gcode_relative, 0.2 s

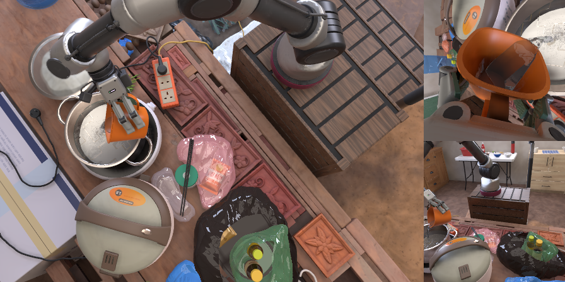R 759 -227 266, 10 65 -76, -18 -74 -65, 91. Camera 730 100 1308, -9 -13 -99, -78 62 -1

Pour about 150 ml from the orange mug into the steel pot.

G91 G1 X-0.7 Y-0.1 Z0.0 A-0.2 B-0.6 C0.0 S81.2
